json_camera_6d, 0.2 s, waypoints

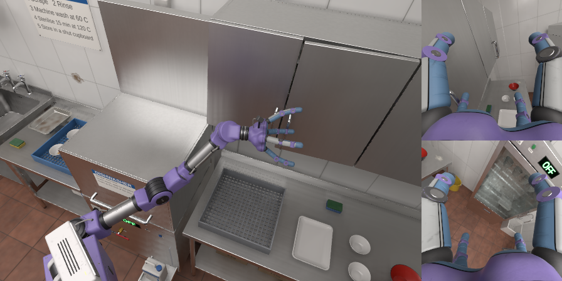R 287 707 570, 82 54 20, -36 76 -54, 195, tips 0 -110 179, 109 0 179, 0 109 179, -109 0 179. L 330 -11 1064, 99 9 -14, -16 25 -95, 195, tips 0 110 179, 110 0 179, 0 -110 179, -110 0 179. Camera 2427, 3 -70 -72
{"right": {"position": [0.287, 0.707, 0.570], "rotation": [0.443, -0.369, -0.817, -0.365, 0.758, -0.540], "gripper": 0.195, "thumb": [0.000, -0.110, 0.179], "index": [0.109, 0.000, 0.179], "middle": [0.000, 0.109, 0.179], "ring": [-0.109, 0.000, 0.179]}, "left": {"position": [0.330, -0.011, 1.064], "rotation": [0.052, -0.963, -0.263, -0.161, 0.252, -0.954], "gripper": 0.195, "thumb": [0.000, 0.110, 0.179], "index": [0.110, 0.000, 0.179], "middle": [0.000, -0.110, 0.179], "ring": [-0.110, 0.000, 0.179]}}

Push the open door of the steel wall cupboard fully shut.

{"right": {"position": [0.287, 0.707, 0.570], "rotation": [0.443, -0.369, -0.817, -0.365, 0.758, -0.540], "gripper": 0.195, "thumb": [0.000, -0.110, 0.179], "index": [0.109, 0.000, 0.179], "middle": [0.000, 0.109, 0.179], "ring": [-0.109, 0.000, 0.179]}, "left": {"position": [0.334, -0.018, 1.076], "rotation": [0.019, -0.959, -0.282, -0.151, 0.276, -0.949], "gripper": 0.195, "thumb": [0.000, 0.110, 0.179], "index": [0.110, 0.000, 0.179], "middle": [0.000, -0.110, 0.179], "ring": [-0.110, 0.000, 0.179]}}
